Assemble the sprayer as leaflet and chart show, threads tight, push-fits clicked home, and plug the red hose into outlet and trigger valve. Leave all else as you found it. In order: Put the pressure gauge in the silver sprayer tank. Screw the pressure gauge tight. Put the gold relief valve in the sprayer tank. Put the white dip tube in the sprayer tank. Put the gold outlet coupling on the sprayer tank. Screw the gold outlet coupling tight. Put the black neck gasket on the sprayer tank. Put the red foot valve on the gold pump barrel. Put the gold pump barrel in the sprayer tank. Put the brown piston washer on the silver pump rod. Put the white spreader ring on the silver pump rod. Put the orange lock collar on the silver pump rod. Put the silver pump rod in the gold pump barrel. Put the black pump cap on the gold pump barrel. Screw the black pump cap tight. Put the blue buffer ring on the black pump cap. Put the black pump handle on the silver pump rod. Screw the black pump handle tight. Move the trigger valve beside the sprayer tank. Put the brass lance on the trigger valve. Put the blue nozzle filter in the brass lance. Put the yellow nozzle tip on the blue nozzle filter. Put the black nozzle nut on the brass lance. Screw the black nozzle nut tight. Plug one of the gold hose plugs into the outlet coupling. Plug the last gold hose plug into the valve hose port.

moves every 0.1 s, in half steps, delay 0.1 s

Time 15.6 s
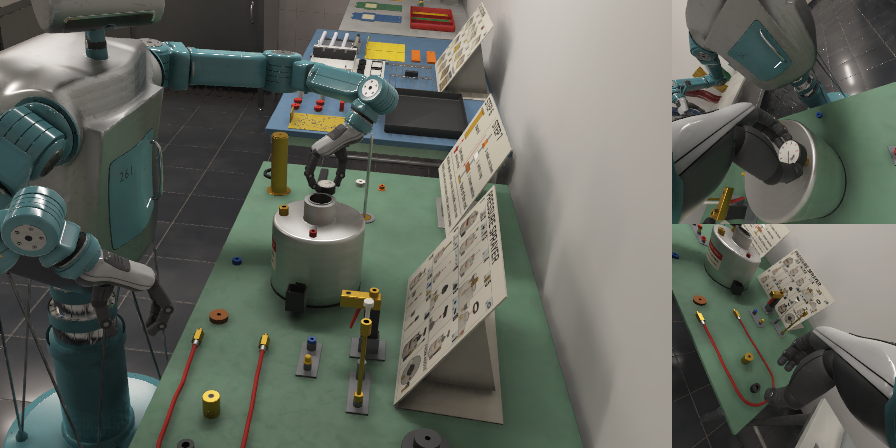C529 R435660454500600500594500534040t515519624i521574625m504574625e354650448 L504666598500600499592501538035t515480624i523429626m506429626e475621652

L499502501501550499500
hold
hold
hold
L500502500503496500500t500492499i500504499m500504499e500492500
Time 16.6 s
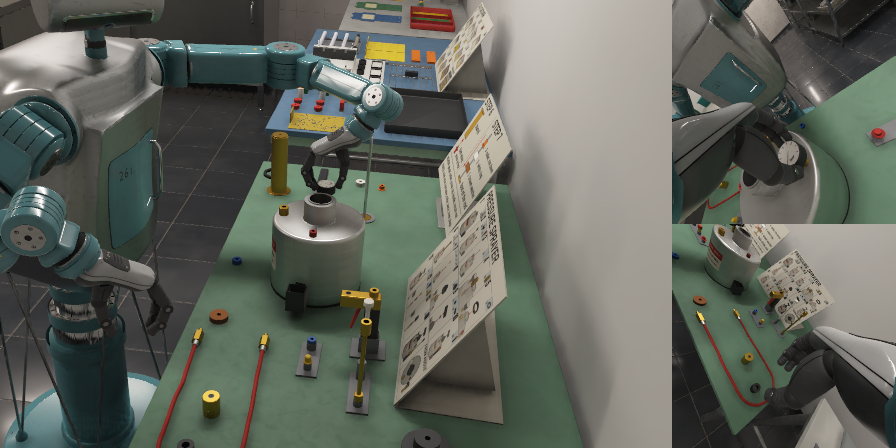C529 R435660454500600500594500534040t515519624i521574625m504574625e354650448 L504666599499600500599501511039t514482625i523428626m506428626e477615642

L500488500500460500500t500505500i500494500m500494500
L503496500501414499500t500503500
L503496503501390499500
L501492501500386500500t501499500
L500492500499386501500e449494601
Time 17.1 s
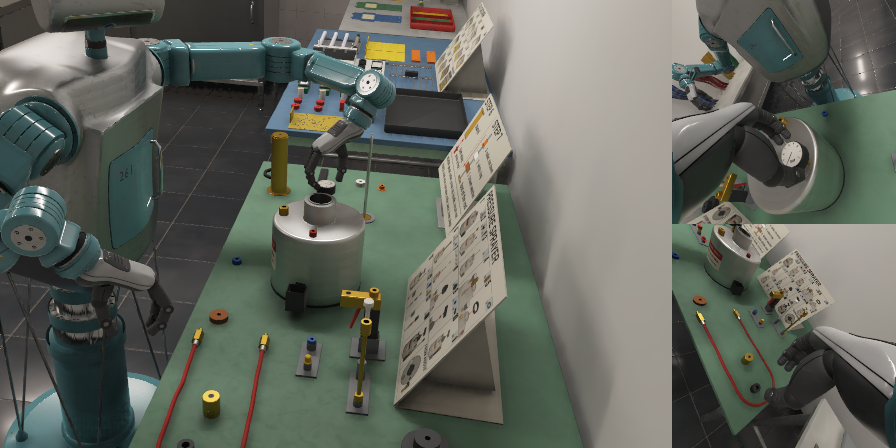C529 R435660454500600500594500535040t515519624i521574625m504574625e354650448 L505664599500600501575499566049t515485625i524422626m506421626e474615654

L500496500497386500500e444488595
L500498500499388499500
L500498500499390499500
L500498500497400500500
L499498499497410500500e467476535
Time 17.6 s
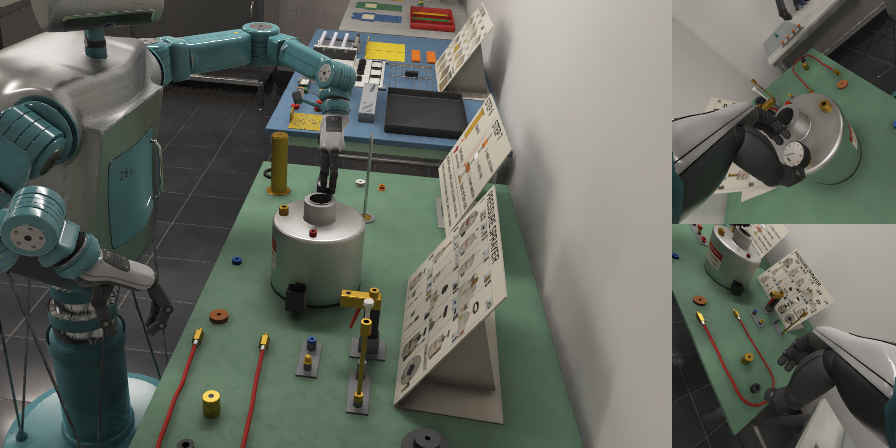C529 R435660454500600500594500535040t515519624i521574625m504574625e354650448 L505663599500600501483499599048t515485625i524422626m506421626e460612676

L499500499499416499500
L499500499500416500500
L499500499500416500500e504506498
L501500499499410499500
L503504500499400499500
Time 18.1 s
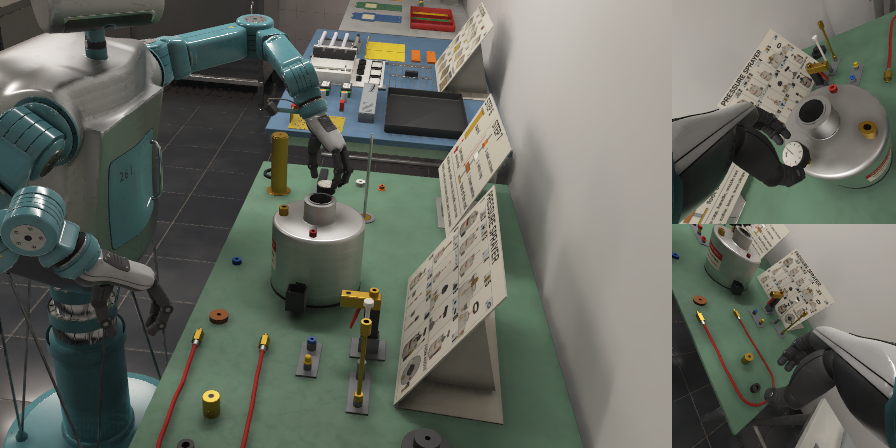C529 R435660454500600500594500535040t515519624i521574625m504574625e354650448 L504663598499600501418499558048t515485625i524422626m506421626e456609680

L501508499499394499500
L501516499501388499500e560498422
L501516499501408499500e551498422
L501508499503450500500
hold
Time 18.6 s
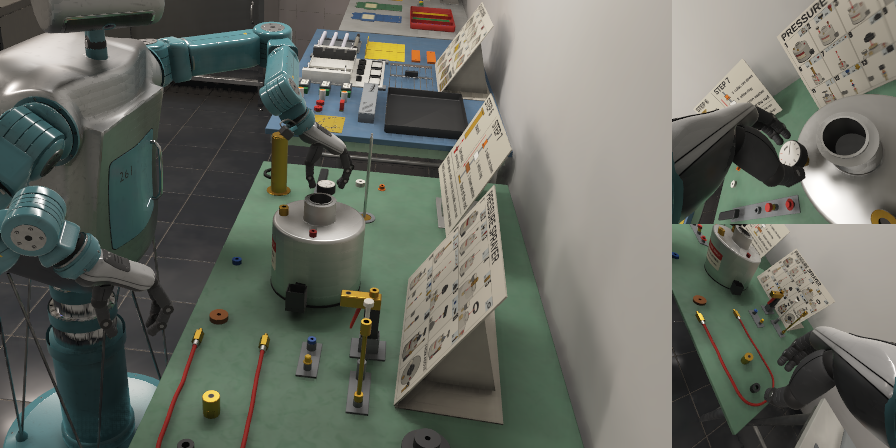C529 R435660454500600500594500535040t515519624i521574625m504574625e354650448 L505666598500600499403500474048t515485625i524422626m506421626e468609665

hold
hold
hold
L500500500500504500500t500494500i500505500m501506500
L499500501500508500500
Li500505500m500506500
